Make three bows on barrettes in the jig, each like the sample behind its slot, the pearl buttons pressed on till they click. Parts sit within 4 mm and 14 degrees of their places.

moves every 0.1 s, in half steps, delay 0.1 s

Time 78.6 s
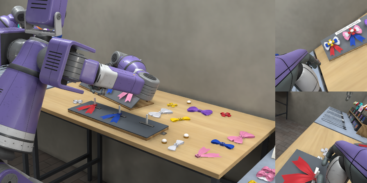C518 R456649686485598484427500569013t517527606i517567608m506544574r490540566e513614613 L380609733500600500439500421096t515512623i521394624m504394625r487393622e312608692

R588480452501558497500
R595494445501564497500
R599506440501566497500
R600510438501564497500e506470378
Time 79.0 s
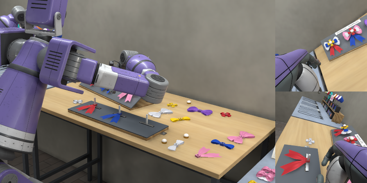C518 R477645675481598494468500595013t517527606i517567608m506544574r490540566e521609583 L380609733500600500439500421096t515512623i521394624m504394625r487393622e312609692

R598512434499562498500
R594512432499560498500
R593514426499560498500
R591514422499560498500
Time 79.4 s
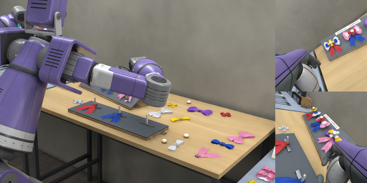C518 R495647663481598501508500600013t517527606i517567608m506544574r490540566e520603565 L380609733500600500439500421096t515512623i521394624m504394625r487393622e312609692

R587514420498560497500
R585512416498560497500
R581512414498562497500
R577514411499562498500
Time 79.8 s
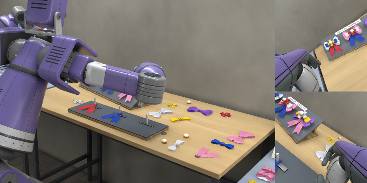C518 R514650646485599508551500586013t517527606i517567608m506544574r490540566e513594545 L380609733500600500439500421096t515512623i521394624m504394625r487393622e312608692

R574514409499562498500
R573514405496566498500e468464459
R566514409496566498500
R562514409497566499500
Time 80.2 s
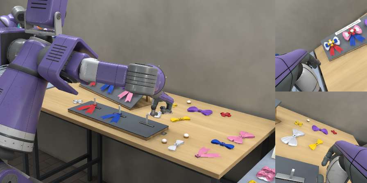C518 R533653623493599513588500548013t517527606i517567608m506544574r490540566e504582533 L380609733500600500439500421096t515512623i521394624m504394625r487393622e312608692

R556516410497566499500
R552516413497566499500
R551516414496566500500
R546516414496566500500
